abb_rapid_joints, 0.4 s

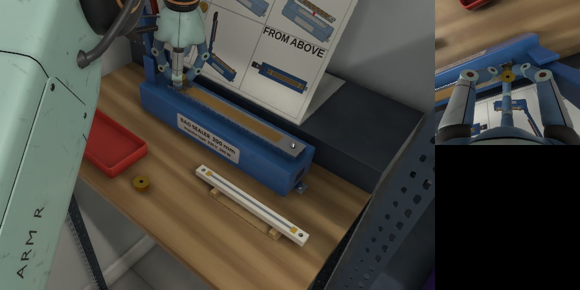R joints -6 41 59 3 68 -11, 622 86 98, 3 8 -100, 96 28 5, 21, tips 0 -18 146, 16 8 146, -18 9 146. Torso joints 239. Base. Camera 48 -141 517, 70 17 -70, 28 -96 4
MoveAbsJ [-6.2,41.1,59.5,3.4,67.8,-11.2], vmax, fine, tool0;
g_MoveTo 21.3;
Set_thumb [0.0,-17.6,145.6];
Set_index [15.9,8.3,145.9];
Set_middle [-18.3,9.0,146.0];
Set_torso [239.4];
Set_base [0.0,0.0,0.0];

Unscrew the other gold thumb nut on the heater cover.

MoveAbsJ [-6.2,41.3,58.9,3.2,68.3,-28.0], vmax, fine, tool0;
g_MoveTo 6.7;
Set_thumb [0.0,-0.3,136.6];
Set_index [-8.1,-2.7,130.8];
Set_middle [8.7,-3.1,130.0];
Set_base [0.1,-0.1,0.0];
